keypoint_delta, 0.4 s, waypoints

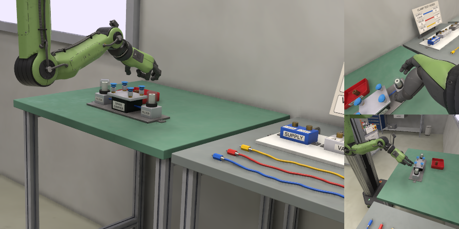R -87 346 1877, -6 68 73, 99 10 -2, 66, tips 15 6 124, 23 87 126, 7 87 125, -10 40 66. Base. Camera 1354, 1 25 97, 100 -4 0

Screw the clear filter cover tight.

R489501490505498504506481513t500499500i500500500m500500500r499500500 B500500500
